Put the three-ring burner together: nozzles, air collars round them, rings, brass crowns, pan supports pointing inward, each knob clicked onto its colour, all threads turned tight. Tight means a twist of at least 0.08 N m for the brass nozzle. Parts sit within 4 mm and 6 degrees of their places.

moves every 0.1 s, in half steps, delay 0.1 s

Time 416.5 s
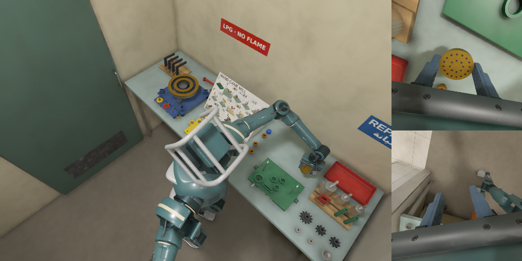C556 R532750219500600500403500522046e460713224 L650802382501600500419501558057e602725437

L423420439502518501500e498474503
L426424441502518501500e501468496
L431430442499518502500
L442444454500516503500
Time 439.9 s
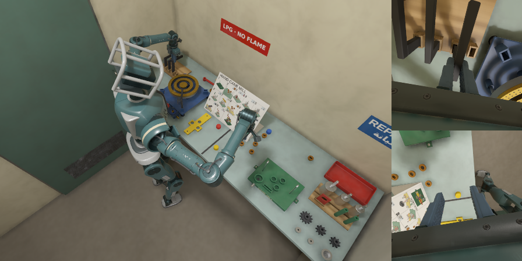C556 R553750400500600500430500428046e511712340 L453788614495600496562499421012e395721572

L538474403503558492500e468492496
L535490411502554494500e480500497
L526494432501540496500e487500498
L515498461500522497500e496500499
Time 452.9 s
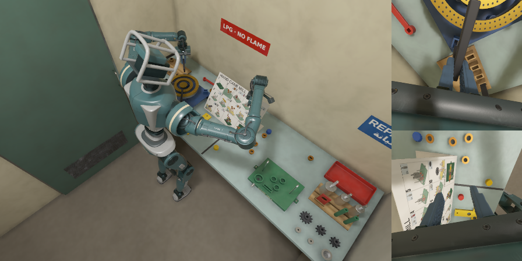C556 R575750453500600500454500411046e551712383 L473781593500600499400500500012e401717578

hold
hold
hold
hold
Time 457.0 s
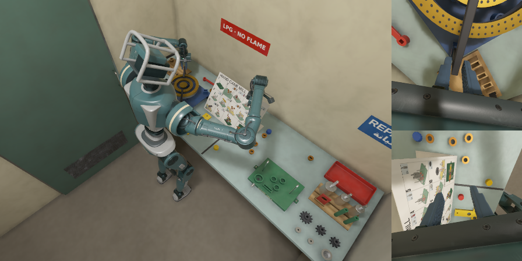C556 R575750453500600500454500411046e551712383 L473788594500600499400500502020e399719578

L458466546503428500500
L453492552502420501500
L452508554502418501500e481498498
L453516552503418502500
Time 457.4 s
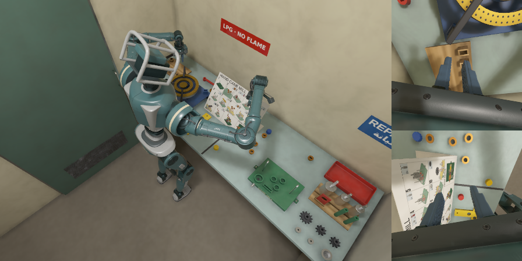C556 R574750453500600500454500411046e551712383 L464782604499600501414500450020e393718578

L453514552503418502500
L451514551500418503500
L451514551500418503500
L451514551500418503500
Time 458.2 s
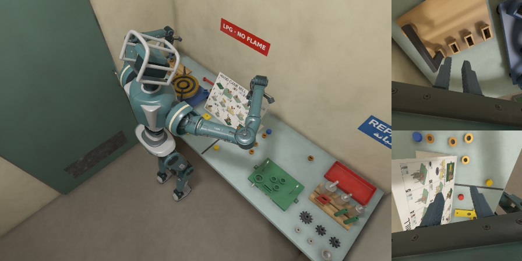C556 R574750453500600500454500411046e551712383 L442788627495600497523498403020e391722577

L463508542500432503500
L469510534500446503500
L479508521502464501500
L491502508500484500500
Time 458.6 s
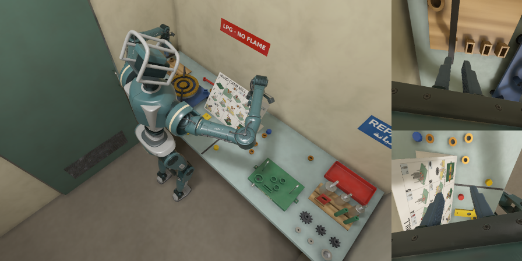C556 R575750453500600500454500411046e551712383 L435791635495600495565499424020e394723578

L499500502500496500500
L502500501
hold
hold
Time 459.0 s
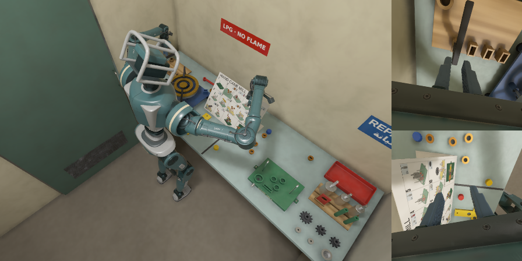C556 R575750453500600500454500411046e551712383 L434791636496600494568499427020e395723578

L500528500500500500511
L502552501
L502552501
L500540500
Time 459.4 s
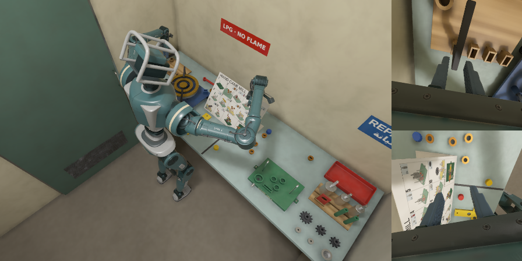C556 R575750453500600500454500411046e551712383 L435798636495600494568499427031e397727578

L500522500
hold
hold
hold
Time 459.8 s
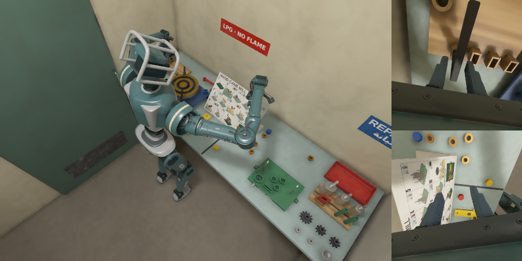C556 R575750453500600500454500411046e551712383 L435802636496600494568499427031e397728578

L500498500500500500469
hold
L500500500
hold
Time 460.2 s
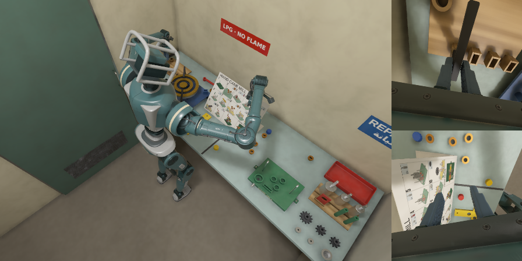C556 R575750453500600500454500411046e551712383 L435802636496600494568499427012e397728578

hold
hold
L500484500
L502454501
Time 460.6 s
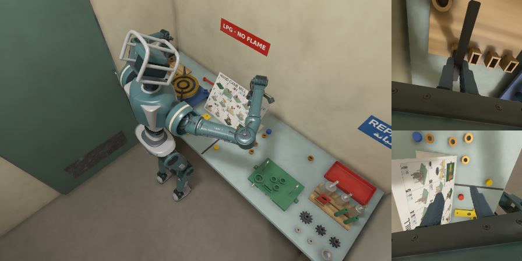C556 R575750453500600500454500411046e551712383 L435801636496600494568499427012e397728578

L504420495501494498500
L507394485501484498500
L509392464501464498500
L517414438504440498500e441462485
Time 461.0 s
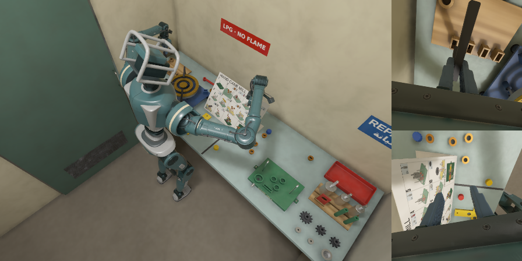C556 R575750453500600500454500411046e551712383 L436781632497600495578499437012e390720577

L521432423506424499500e439470481
L521438416504418498500e448480483
L522442419504418498500
L520446425503424500500
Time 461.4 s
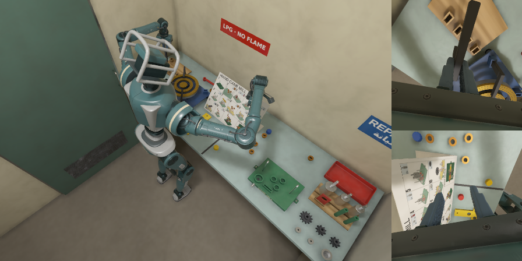C556 R575750453500600500454500411046e551712383 L440767615500600498600500492012e378715573

L516452432502432501500
L514462445502446501500
L511474463502464501500
L505488484500484500500
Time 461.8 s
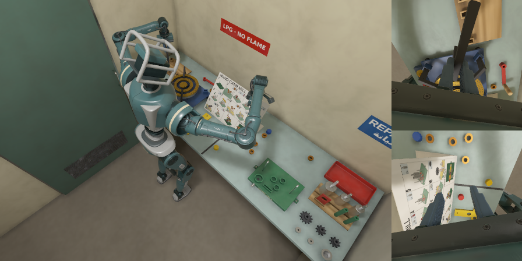C556 R575750453500600500454500411046e551712383 L442759603499600499594501533012e375714572

hold
hold
hold
L500496500 B500499500
B500496500
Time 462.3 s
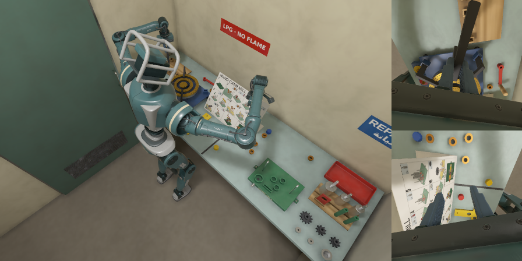C556 R575750453500600500454500411046e551712383 L443759602499600499594501534012e375714572

B500493500
B500491500
B500488500
B500485500
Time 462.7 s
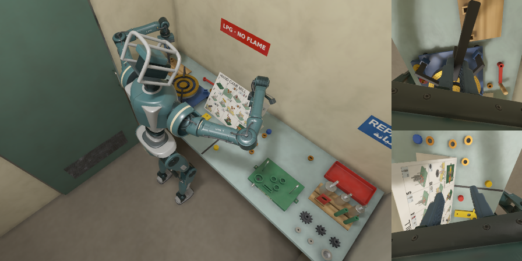C556 R577750450500600500454500411046e554712380 L445758600499600499594501534012e378713569

B500483500
B499481500
B499479499
B500476499
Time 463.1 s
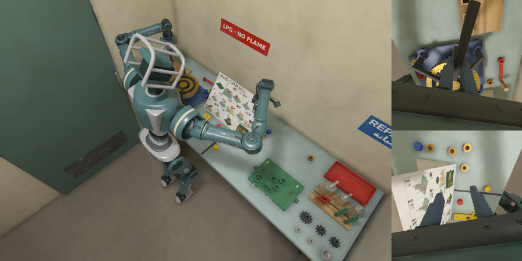C556 R582750444500600500454500411046e559712374 L450759594499600499594501534012e383713563

B500474500
B500472500
B499471500
B499469500
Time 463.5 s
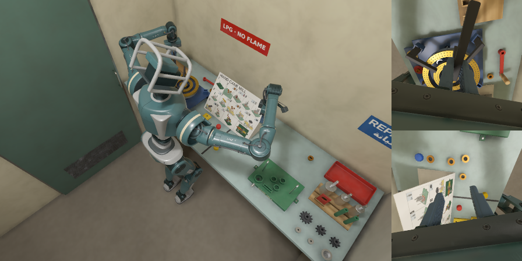C556 R590750435500600500454500411046e568712365 L458758585499600499594501534012e392713554

B500467500
B500465499
B499465499
B499464500
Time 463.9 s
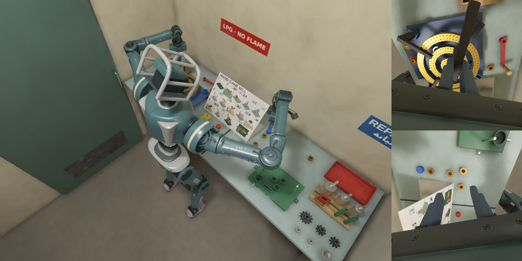C556 R600750424500600500453500412046e578712353 L469759574499600499594501534012e402713542

B500463500
B500462500
B499461499
B499461499
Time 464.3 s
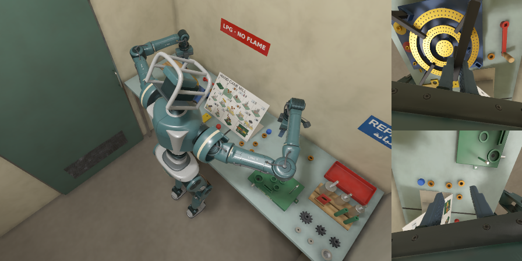C556 R612750412500600500453500412046e589712341 L480759562499600499594501534012e414713530

B500462500
B500462500
B499462500
B499462499
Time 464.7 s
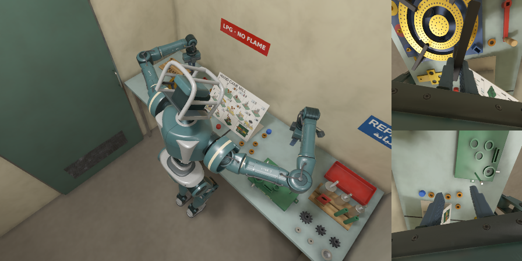C556 R623750399500600500453500412046e601712328 L492759549499600499594501534012e426713517

B499463499
B500464500
B500464500
B500465500
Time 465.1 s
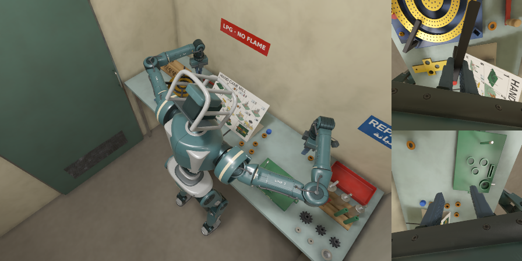C556 R634750386500600500453500412046e612712315 L503758537499600499594501534012e437713505

B499466500
B499469500
B500471499
B500472499
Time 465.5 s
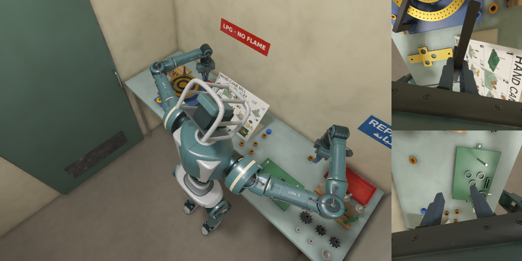C556 R644750375500600500453500412046e621712305 L513758525499600499594501534012e447713494

B500473500
B499475500
B499478500
B500481500
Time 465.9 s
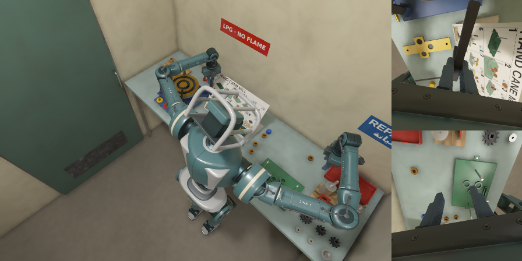C556 R652750366500600500453500412046e629712296 L521758517499600499594501534012e454713486

B500483500
B500485500
B500488500
B500490500
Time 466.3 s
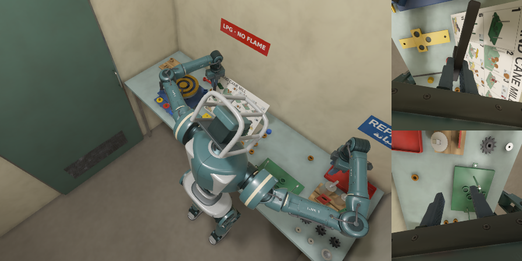C556 R657750361500600500453500412046e633712291 L526758511499600499594501534012e459713481

B500493500
B500495500
hold
hold
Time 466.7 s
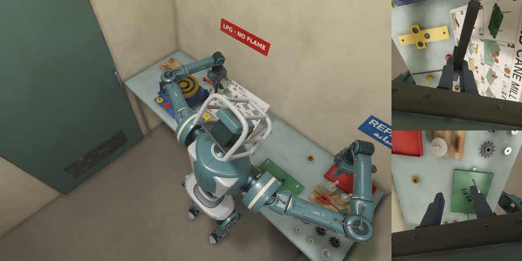C556 R659750359500600500453500412046e635712290 L528758509499600499594501534012e460713479

hold
L475510516500482500500
L449524534500462500500
L432540556500444500500
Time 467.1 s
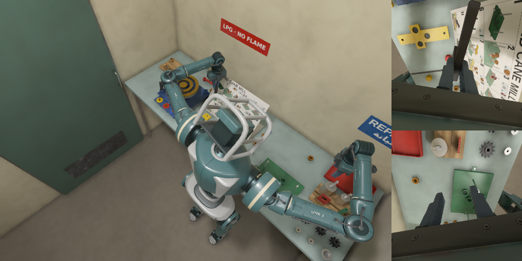C556 R659750359500600500453500412046e635712290 L524760512499600499590501543012e457715478

L426550577500430500500
L437554593502422501500
L455554599502420501500
L475550602502426501500
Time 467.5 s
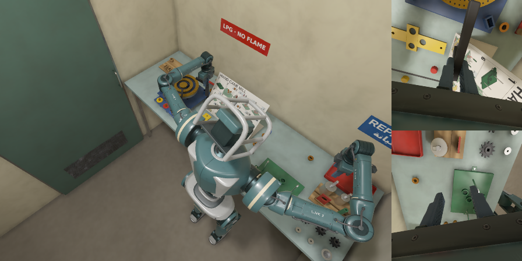C556 R659750359500600500453500412046e635712290 L510772530500600498555502584012e457719479

L492544600503434500500
L505536586503444500500e589506528
L510526563502460501500e587508521
L509510534502478501500
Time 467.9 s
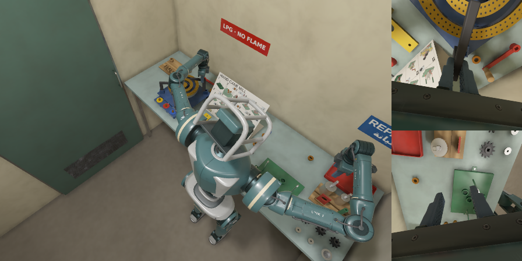C556 R659750359500600500453500412046e635712290 L509782550501600498510502599012e476721485

hold
hold
hold
hold
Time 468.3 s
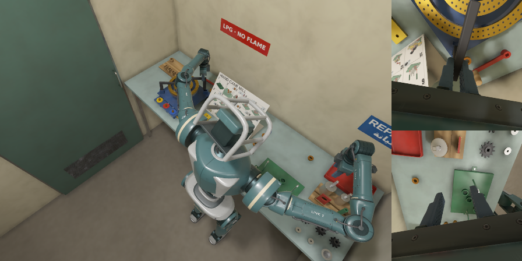C556 R659750359500600500453500412046e635712290 L509783553501600499504501600012e478721485

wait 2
L503496500
hold
L501498498
hold
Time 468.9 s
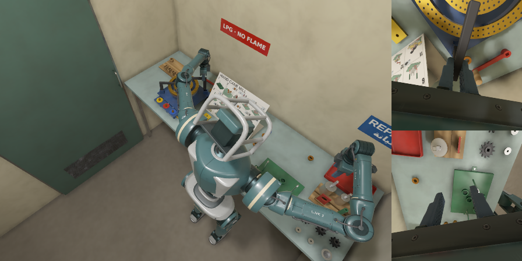C556 R659750359500600500453500412046e635712290 L510783553501600499505501600012e478721485

hold
L501498498
L506502499
L508504499
L508504499
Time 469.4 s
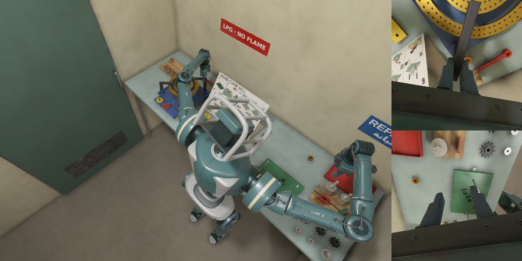C556 R659750359500600500453500412046e635712290 L511784553501600499504501600012e479721485

L506506499
L504508498
L504508498
L503508500
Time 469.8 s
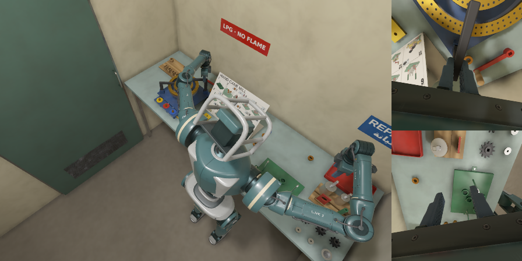C556 R659750359500600500453500412046e635712290 L512786552501600499504501600012e479722485

L500508500
L500508500
L501510498500500500500
L501508498
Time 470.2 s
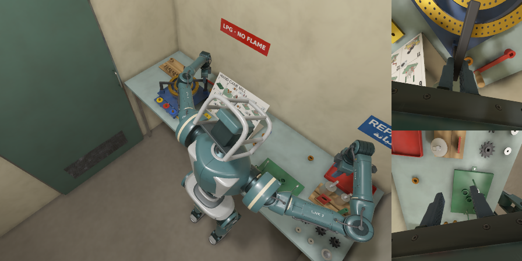C556 R659750359500600500453500412046e635712290 L512788553501600499504501600012e480723485

L501508498
L501508498
L501508498
L501508498
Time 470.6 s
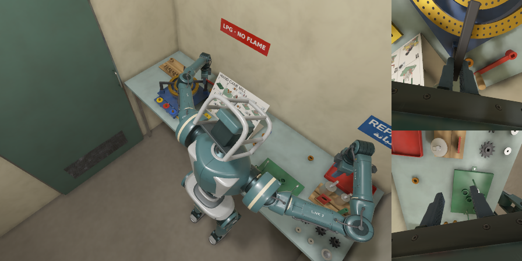C556 R659750359500600500453500412046e635712290 L512791553501600499504501600012e480724485

L501510498
L501508498
L501508498
L501508498
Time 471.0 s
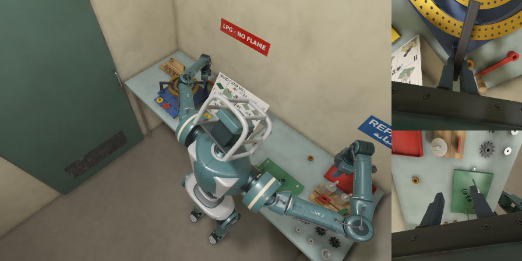C556 R659750359500600500453500412046e635712290 L512793553501600499504501600012e480725485

L501510498
L501508498
L501504498
hold
